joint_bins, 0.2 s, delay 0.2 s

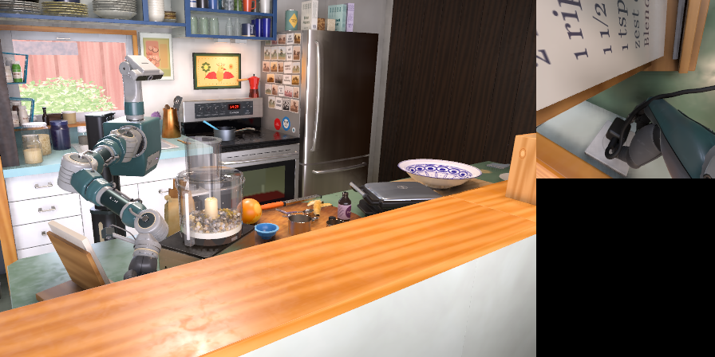R joints 65 89 -83 65 48 -58 -109, 359 -840 75, 18 -98 -11, -18 8 -98, 21, tips 18 23 124, 14 71 126, 6 45 63, -10 43 56, -22 42 50. Torso joints 714. Base. Camera 752 -1623 612, -10 96 -27, 99 10 1

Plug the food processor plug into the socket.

127 131 129 139 125 122 135 17 128 128 128 128 128 128 128 128 128 128 128 128 128 128 128 128 128 128 128
